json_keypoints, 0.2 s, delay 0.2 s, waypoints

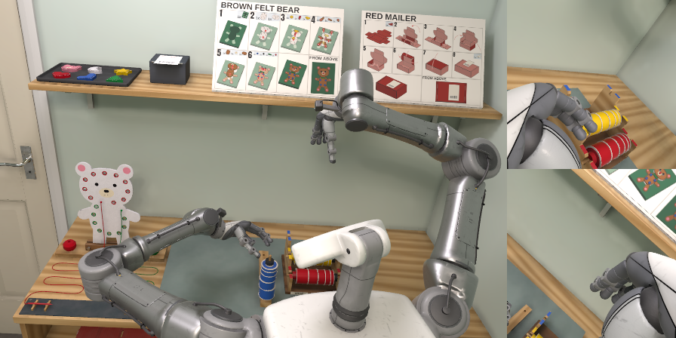R 533 -89 582, 0 0 -100, 100 0 0, 104, tips 9 -10 133, 25 112 135, 6 113 135, -11 113 131. L 592 39 207, -54 -71 -46, -83 55 12, 71, tips 11 -7 134, 25 -94 135, 7 -94 136, -11 -44 71. Base. Camera -487 322 1058, 87 -19 -46, -18 -98 7
{"right": {"points": [533.0, -89.3, 701.9, 470.9, -89.4, 582.0, 594.6, -89.5, 581.8], "thumb": [8.8, -10.0, 133.1], "index": [24.9, 112.3, 134.9], "middle": [6.5, 112.7, 135.3], "ring": [-11.4, 113.1, 131.3]}, "left": {"points": [656.5, 124.3, 262.4, 554.5, 64.1, 212.8, 629.9, 14.1, 202.2], "thumb": [11.5, -7.1, 133.9], "index": [25.3, -94.3, 135.4], "middle": [6.8, -94.4, 135.5], "ring": [-10.6, -43.6, 70.9]}, "base": [0.0, 0.0, 0.000]}

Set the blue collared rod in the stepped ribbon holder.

{"right": {"points": [532.8, -89.7, 701.9, 470.8, -89.9, 582.0, 594.5, -89.9, 581.8], "thumb": [8.8, -9.9, 133.1], "middle": [6.5, 112.7, 135.4]}, "left": {"points": [657.7, 147.2, 216.8, 551.4, 83.7, 182.7, 625.3, 30.1, 175.2], "thumb": [11.4, -6.8, 133.8], "index": [25.3, -95.1, 135.3], "middle": [6.7, -95.2, 135.6], "ring": [-10.6, -43.6, 71.0]}, "base": [0.6, 0.0, 0.000]}
